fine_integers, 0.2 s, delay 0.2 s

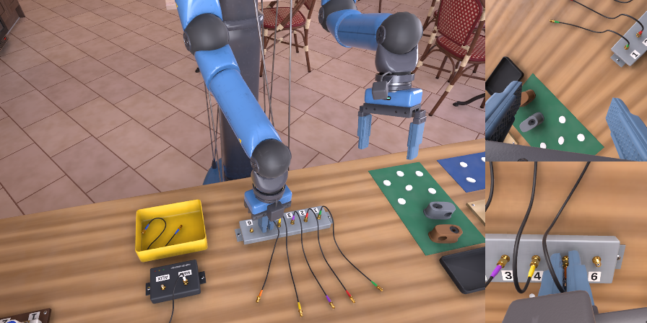R 538 -157 37, 0 0 -100, 8 -100 0, 8. L 566 99 233, 41 -10 -91, -85 -39 -35, 94. Camera 924 -349 688, -66 23 -71, 34 94 -1
53837,-15681,3724,31369,1225,58,772,56589,9919,23335,-24199,16387,-6090,9400

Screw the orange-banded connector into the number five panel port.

53850,-15688,3691,28831,-12523,50,589,56567,9917,23338,-24200,16387,-6096,9400
